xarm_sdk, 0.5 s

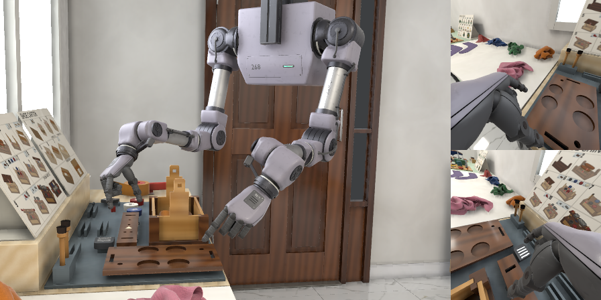R 541 -215 133, 1 36 -93, 99 -14 -4, 61, tips 15 -5 124, 25 98 125, 5 43 74, -11 40 66, -27 38 59. L 558 137 113, -1 -56 -83, -99 -10 7, 62, tips 15 5 124, 25 -101 126, 5 -43 75, -11 -40 66, -27 -38 59. Base. Camera 1434 746 438, -82 -56 -12, -57 82 2
right.set_servo_cartesian([540.8, -215.1, 132.6, -177.4, -20.9, 80.9])
right.set_gripper_position(541)
right.move_thumb(15.2, -5.4, 124.2)
right.move_index(25.2, 97.8, 125.5)
right.move_middle(5.0, 43.5, 74.4)
right.move_ring(-11.3, 40.1, 65.6)
right.move_little(-27.1, 37.7, 59.3)
left.set_servo_cartesian([557.8, 137.0, 112.9, 175.1, -33.4, -81.7])
left.set_gripper_position(547)
left.move_thumb(15.2, 4.5, 124.3)
left.move_index(25.5, -101.2, 125.8)
left.move_middle(5.0, -43.3, 74.5)
left.move_ring(-11.3, -40.0, 65.7)
left.move_little(-27.1, -37.8, 59.2)
base.move(0.0, 0.0, 0.0)

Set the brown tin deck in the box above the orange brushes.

right.set_servo_cartesian([614.7, -176.1, 84.4, -177.5, -20.9, 80.9])
right.set_gripper_position(338)
right.move_thumb(15.3, 11.3, 124.3)
right.move_index(24.2, 82.2, 125.6)
right.move_middle(5.0, 43.5, 74.2)
right.move_ring(-11.4, 40.1, 65.8)
right.move_little(-27.1, 37.7, 59.0)
left.set_servo_cartesian([557.4, 137.8, 68.5, 175.2, -33.4, -81.7])
left.set_gripper_position(327)
left.move_thumb(15.1, -11.7, 124.4)
left.move_index(23.5, -81.0, 125.9)
left.move_middle(5.0, -43.2, 74.4)
left.move_ring(-11.4, -39.9, 65.8)
left.move_little(-27.5, -38.2, 59.1)
base.move(0.0, 0.1, 0.0)
